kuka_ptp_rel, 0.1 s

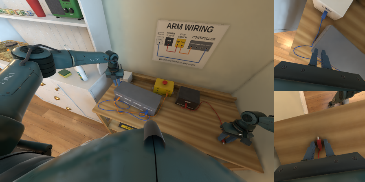R joints 60 76 -100 86 90 -61 -159, 319 -482 15, -20 5 -98, 20 98 1, 30. L joints 89 30 -111 67 -82 71 39, 567 218 145, -1 0 -100, 5 -100 0, 13. Torso joints 485. Base. Camera 107 11 611, 66 9 -75, 13 -99 0

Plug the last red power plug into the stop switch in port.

R: GRIP(0.8)
